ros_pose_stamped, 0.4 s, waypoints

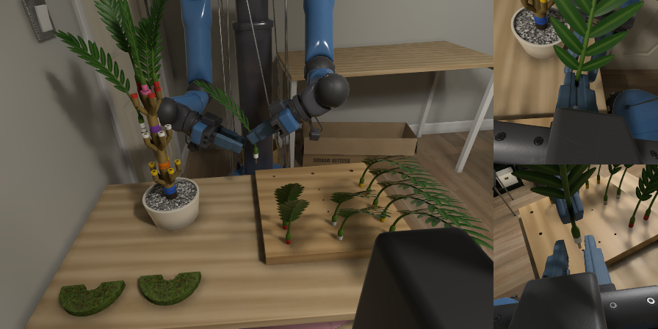R 565 -130 873, 39 85 -35, 91 -41 -1, 22. L 583 -93 901, -21 -81 -55, -97 25 0, 4. Base. Camera 1266 -165 1264, -84 6 -55, 11 99 -6
right_pose: {position: {x: 0.5651, y: -0.1304, z: 0.8726}, orientation: {x: -0.691, y: -0.442, z: -0.480, w: 0.311}}
right_gripper: {position: 0.0225}
left_pose: {position: {x: 0.5831, y: -0.0928, z: 0.9014}, orientation: {x: 0.537, y: -0.697, z: 0.291, w: 0.375}}
left_gripper: {position: 0.0041}
base: {forward: 0.0000, left: 0.0000, turn_left: 0.000}

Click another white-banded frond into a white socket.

right_pose: {position: {x: 0.5650, y: -0.1304, z: 0.8726}, orientation: {x: -0.691, y: -0.443, z: -0.480, w: 0.311}}
left_pose: {position: {x: 0.5804, y: -0.0949, z: 0.9023}, orientation: {x: 0.529, y: -0.704, z: 0.287, w: 0.379}}
left_gripper: {position: 0.0000}
base: {forward: 0.0000, left: -0.0001, turn_left: 0.000}
